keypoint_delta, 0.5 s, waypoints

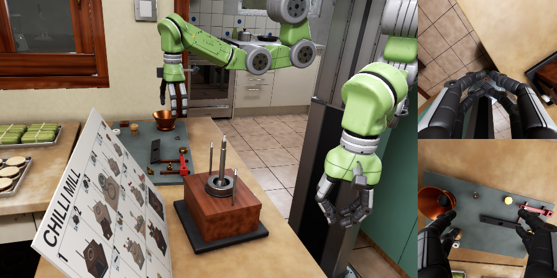R -108 335 991, 0 100 0, 40 -1 -92, 111, tips 19 -64 147, 18 63 146, -18 63 146, -18 -63 147. L 275 373 482, 0 100 0, -94 0 33, 4, tips 18 10 147, 18 -10 147, -18 -10 147, -18 10 147. Base. Camera 490, 2 42 91, 100 -5 0

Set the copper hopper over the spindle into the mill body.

R451557644500499503500502503t500501500i500500501m500500500r500500500 L499500501505500497496500500t500500499i500500500m500500500r500500500 B500500500
